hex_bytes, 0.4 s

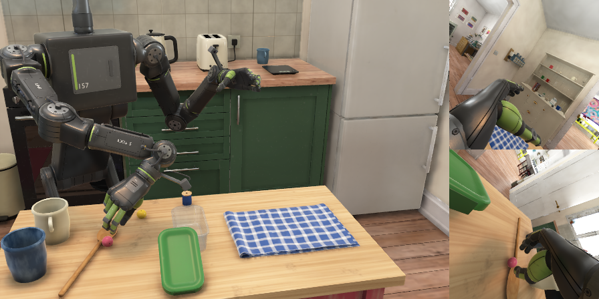R -279 606 985, -45 89 3, -40 -17 -90, 37, tips 15 21 125, 23 72 125, 6 73 126, -10 40 66, -21 39 60. L 40 315 1348, -16 14 -98, -93 30 20, 96, tips 15 12 123, 21 -106 124, 4 -106 125, -13 -107 122, -28 -104 102. Camera 674, 0 37 93, 100 0 0

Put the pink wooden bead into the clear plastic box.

79383685F82F7948A09F0800800800800800800800800800800800800800800800800800800800800800000800800800800800800800800800800800800800800800
